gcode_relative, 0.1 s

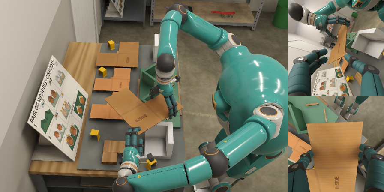R 440 39 242, -3 -1 -100, -52 86 1, 115, tips 0 -66 147, 12 66 147, -12 65 147. L 567 213 273, -32 -94 -13, -29 23 -93, 42, tips 0 30 145, 12 -29 146, -12 -29 146. Base. Camera 687 930 1228, -13 -69 -71, -99 15 4

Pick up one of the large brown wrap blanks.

T1 G91 G1 X-4.7 Y0.5 Z0.0 A-0.1 B0.1 C-1.6 S100.4
T2 G91 G1 X0.3 Y0.0 Z-4.4 A0.2 B0.1 C0.1 S42.6
